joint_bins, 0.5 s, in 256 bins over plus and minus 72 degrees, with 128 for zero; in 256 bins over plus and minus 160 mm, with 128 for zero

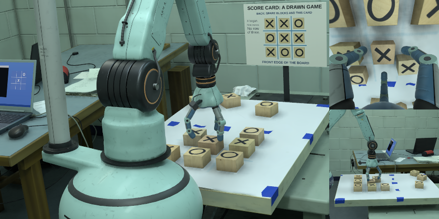R joints -11 31 123 -3 23 -56, 396 77 59, -1 -1 -100, 36 93 -1, 86, tips 0 -51 147, 45 26 146, -44 25 147. Torso joints 322. Base. Camera -882 -836 657, 73 61 -31, 62 -78 -10

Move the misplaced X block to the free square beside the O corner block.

112 132 109 121 150 179 156 128 128 128 128 128 128 128 128 128 128 128 128 128
